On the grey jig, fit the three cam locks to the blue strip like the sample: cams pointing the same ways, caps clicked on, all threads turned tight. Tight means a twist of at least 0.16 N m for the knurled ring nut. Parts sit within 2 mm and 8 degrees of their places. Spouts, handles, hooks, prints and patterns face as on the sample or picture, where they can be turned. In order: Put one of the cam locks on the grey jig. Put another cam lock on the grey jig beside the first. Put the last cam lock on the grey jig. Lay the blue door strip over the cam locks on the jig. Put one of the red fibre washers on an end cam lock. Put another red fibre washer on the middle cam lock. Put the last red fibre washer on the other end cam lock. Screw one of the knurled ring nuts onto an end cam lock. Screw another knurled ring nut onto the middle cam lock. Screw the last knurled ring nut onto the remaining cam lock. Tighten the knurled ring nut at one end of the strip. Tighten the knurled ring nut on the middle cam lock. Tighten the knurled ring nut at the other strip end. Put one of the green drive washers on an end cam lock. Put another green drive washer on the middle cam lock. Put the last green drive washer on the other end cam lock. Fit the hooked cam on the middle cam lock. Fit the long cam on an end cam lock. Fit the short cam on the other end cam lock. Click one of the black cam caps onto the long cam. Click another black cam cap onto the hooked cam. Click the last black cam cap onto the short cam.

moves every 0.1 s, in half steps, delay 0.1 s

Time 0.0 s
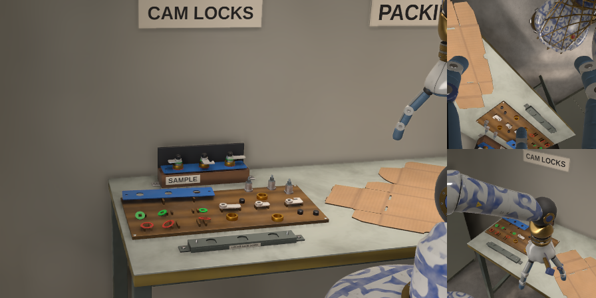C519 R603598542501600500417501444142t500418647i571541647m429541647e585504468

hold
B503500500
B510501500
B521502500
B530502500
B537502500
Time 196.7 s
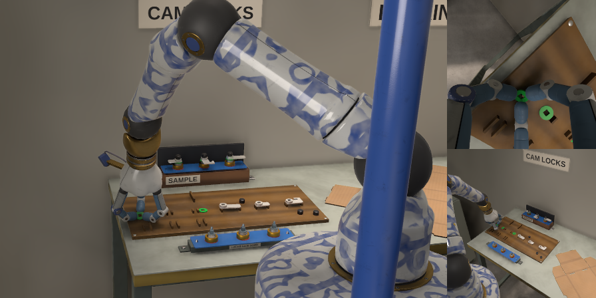C519 R460659578494595531583487554014t500484633i513507634m487507634e495544506

Rt500502497i495497495m505498495
R500502500
Ri496498497
Ri497499499
hold
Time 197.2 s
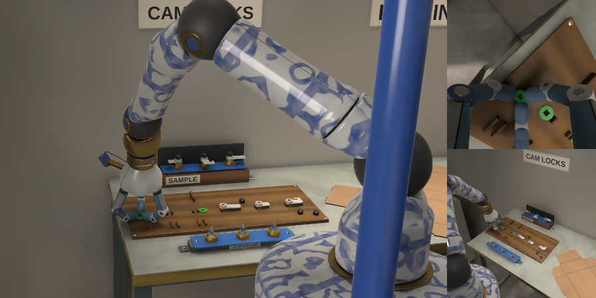C519 R460659579494595531583487554013t500484632i512507631m487508632e495545506

R500500500
R504490498
R512478493498500501500
R536476477488502498500
R560480461477504496500
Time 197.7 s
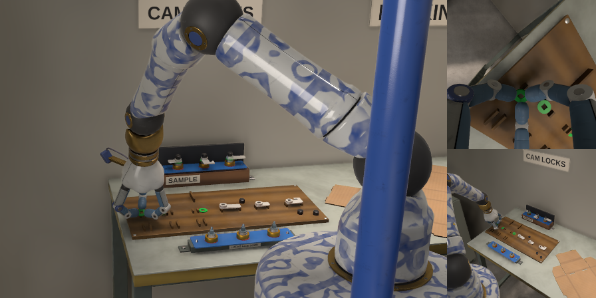C519 R463656576495596528583489554014t500484632i512507632m487508632e498540506

R572482453472506494500
R575484452472506494500
R578484449472506494500m504496497
R578484449472506494500
R577484449472506494500
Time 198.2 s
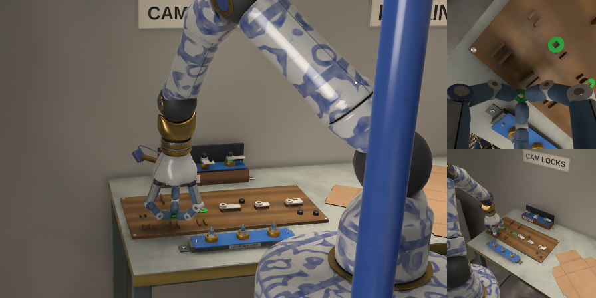C519 R485651561500600502586499551014t500484632i512507632m487508632e509529509

R575484452474506493500
R565486458475506493500
R551490466478506494500
R532502478
R516510491
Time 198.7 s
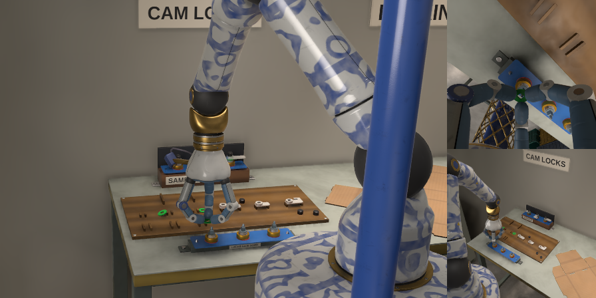C519 R498649552503599486588504547014t500484632i512507632m487507632e516524511

R505510496497500499500t500502499i498499499m503497497
hold
hold
hold
R501502502
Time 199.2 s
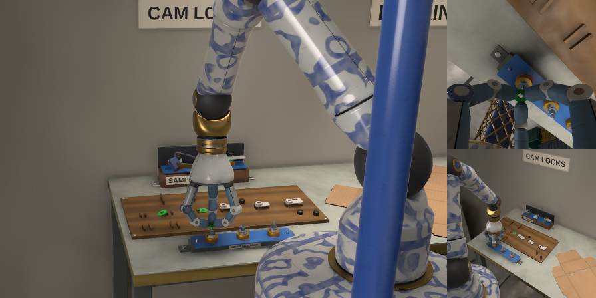C519 R498650552503599484588504547014t500484632i512507632m487507632e516525512

R501506502501500502500
R501510502
R502510499501500502500
R500512500
R500512500
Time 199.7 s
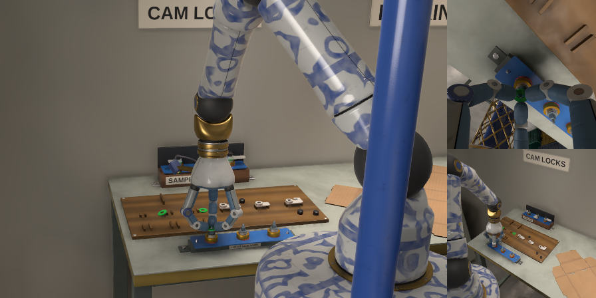C519 R498653552502599485588505547014t500484632i512507632m487507632e516526513

R500512500
R500508500
R500504500
hold
hold
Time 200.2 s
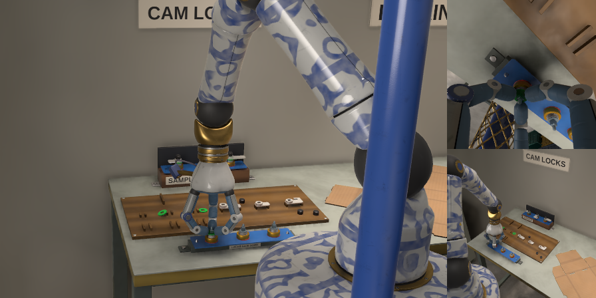C519 R498654552502599485588505547014t500484633i512507632m487507632e515527514

Rt500502499m502498499
Rt500501500i499500500m501500500
Rt500499500i501500500m499500500
Rt500498500i502501500m499501500
Rt500497500i503501500m498501500
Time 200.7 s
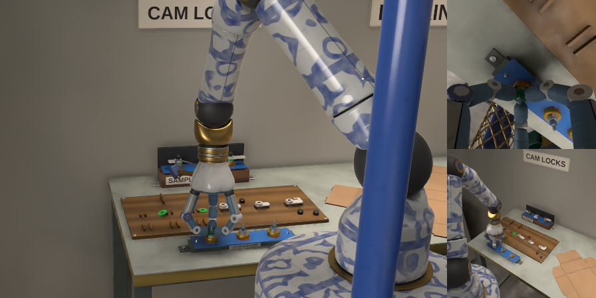C519 R498655552502599485588505547016t500483633i513507632m486507632e515527514

Ri503502500m497502500
Ri503502500
hold
R500494500t500498500i503502501m497502500
R498480501
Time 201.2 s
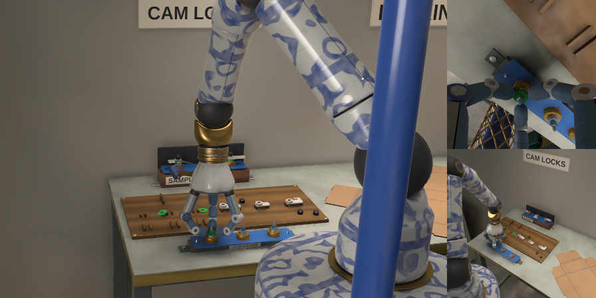C519 R498654552502599485588505547022t500481633i516509632m483509632e515526514

R494468507500494500500t500498500
R477462524502482495500i501501500
R461468542503468490500
R446488552504458488500
R438506560505452485500
